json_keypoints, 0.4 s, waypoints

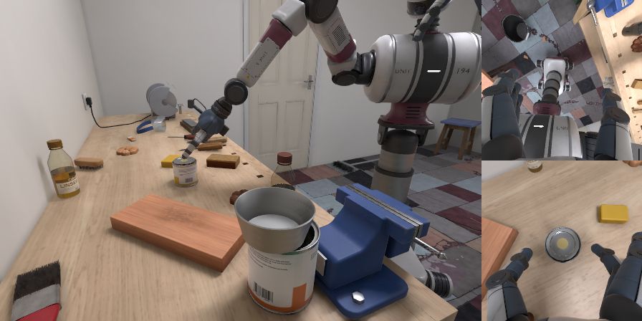R 384 -742 124, 11 -64 -76, -99 -17 0, 96, tips 0 -58 145, 23 102 129, 0 56 146, -23 102 129. L 383 -69 439, 0 0 -100, 0 -100 0, 126, tips 0 76 145, 23 -74 147, 0 -74 147, -23 -74 147. Camera 1117 -415 381, -91 -20 -36, -21 98 -1
{"right": {"points": [370.7, -666.1, 216.0, 441.0, -732.5, 124.2, 326.7, -752.3, 124.3], "thumb": [0.0, -58.0, 144.8], "index": [23.0, 102.5, 129.2], "middle": [0.0, 55.8, 146.4], "ring": [-23.0, 102.5, 129.2]}, "left": {"points": [383.2, -69.1, 559.4, 383.3, -142.2, 439.5, 383.2, 3.9, 439.4], "thumb": [0.0, 75.8, 144.9], "index": [23.0, -74.1, 146.5], "middle": [0.0, -74.1, 146.5], "ring": [-23.0, -74.1, 146.5]}}

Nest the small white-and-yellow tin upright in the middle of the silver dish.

{"right": {"points": [372.3, -687.1, 161.7, 443.0, -752.7, 69.4, 328.1, -773.1, 69.6], "thumb": [0.0, -58.4, 144.6], "index": [23.0, 102.1, 130.2], "middle": [0.0, 56.1, 146.3], "ring": [-23.0, 102.1, 130.2]}, "left": {"points": [383.2, -69.2, 559.3, 383.2, -142.3, 439.3, 383.2, 3.8, 439.3]}}
